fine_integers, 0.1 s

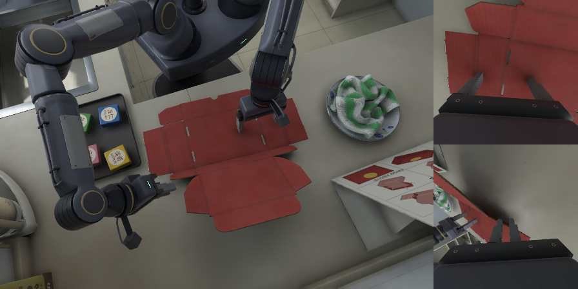R 477 -459 64, 10 62 -78, -17 -76 -62, 14. L 470 -145 16, 10 -4 -99, -34 -94 0, 100. Base. Camera 658 -453 748, -27 22 -94, 63 78 0
47651,-45874,6410,-24538,2588,-473,1370,46995,-14547,1559,30699,-5462,1623,10000,0,0,0

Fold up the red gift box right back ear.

47548,-44457,3341,-24834,3781,455,1370,46941,-14527,510,30722,-5439,1578,10000,1,-2,1
